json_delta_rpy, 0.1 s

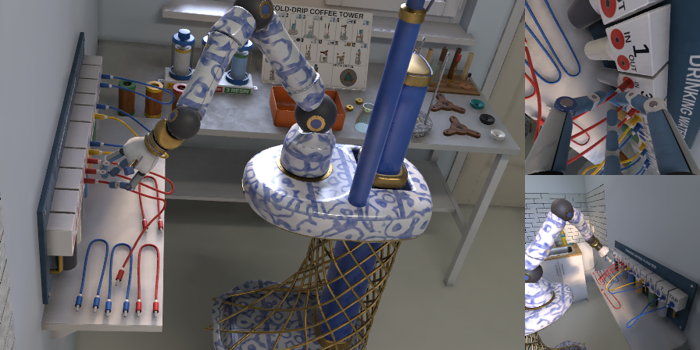R 578 172 212, 64 -15 -75, 44 -74 51, 22, tips 0 -19 147, 12 7 145, -21 11 148. Base. Camera 507 1519 1253, -17 -79 -59, -98 11 14

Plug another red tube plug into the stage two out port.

{"arm": {"position": {"x": -15.1, "y": 22.1, "z": 0.3}, "rotation": {"roll": -2.8, "pitch": 5.3, "yaw": 2.2}, "middle": {"middle_x": 1.2, "middle_y": -0.5, "middle_z": 0.2}}}
